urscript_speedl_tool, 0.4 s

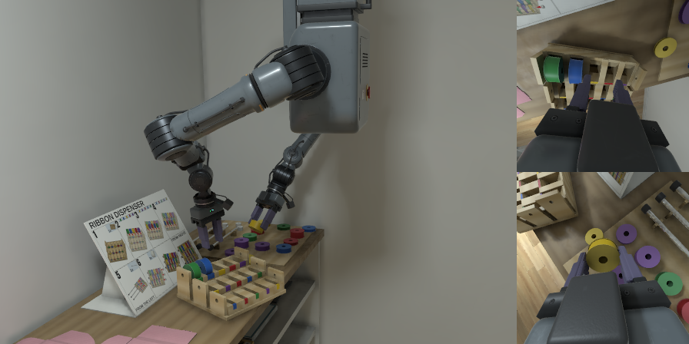R -15 556 1794, -48 76 -43, -65 2 76, 56. L -157 524 1529, 11 99 10, 70 -15 70, 44. Base. Camera 677, -1 20 98, 100 3 0

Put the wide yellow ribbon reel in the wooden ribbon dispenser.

speedl(in_tool([0.160, -0.110, 0.109, 0.06, 0.58, -0.09]), a=5) # right
rq_move(129) # right
speedl(in_tool([0.053, 0.197, -0.005, -0.57, 0.00, 0.02]), a=5) # left
rq_move(137) # left
set_base([0.000, 0.000, 0.000])
